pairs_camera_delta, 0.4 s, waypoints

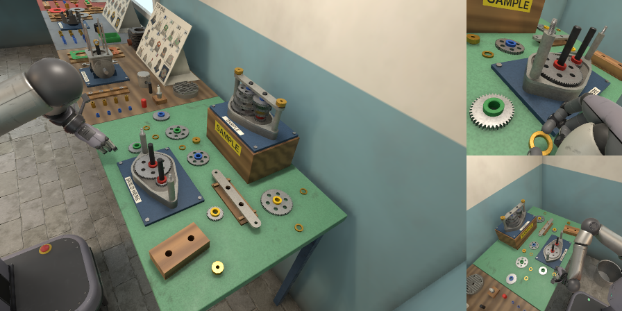R -401 -27 868, 17 43 89, 80 47 -38, 11, tips 14 23 90, 14 55 91, 5 36 57, -9 35 50. Base. Camera 636, 10 -74 -67

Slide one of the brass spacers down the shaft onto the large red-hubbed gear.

position x=+32 y=-17 z=-35 rotation rx=+0.0 ry=+0.0 rz=+0.0 grip=-3 thumb thumb_x=+0 thumb_y=+2 thumb_z=-1 index index_x=+0 index_y=-3 index_z=-1 middle middle_x=+0 middle_y=+0 middle_z=+0 ring ring_x=+0 ring_y=+0 ring_z=+0 | base forward=+0 left=+0 turn_left=+0.0
